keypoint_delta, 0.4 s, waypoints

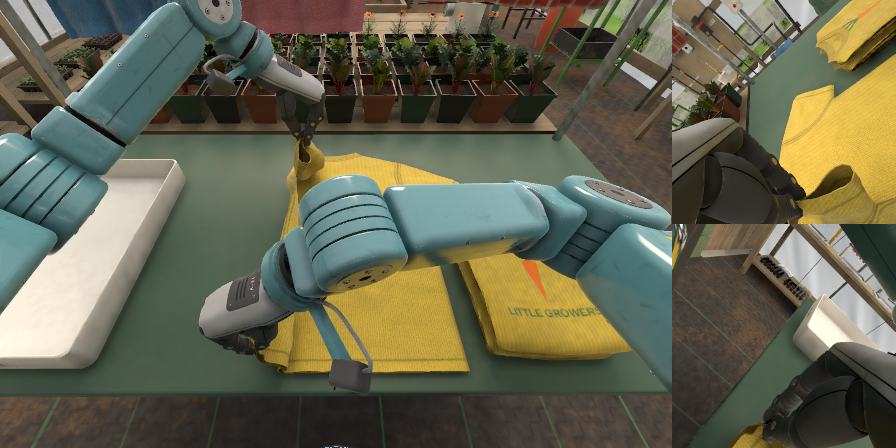R -99 359 113, -3 100 -1, -100 -3 0, 0, tips 15 41 125, 21 52 126, 3 46 125. L -56 291 447, -1 100 6, -96 0 -28, 0, tips 13 -42 124, 22 -49 125, 3 -46 124. Base. Head 0 50. Camera 435, 0 77 64, 100 0 0

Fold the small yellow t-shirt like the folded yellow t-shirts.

R539507500473500500473496500t504535482i497476488m503491494 L545521499498500500498500500t506467483i496522488m503510494 B500500500 E500500
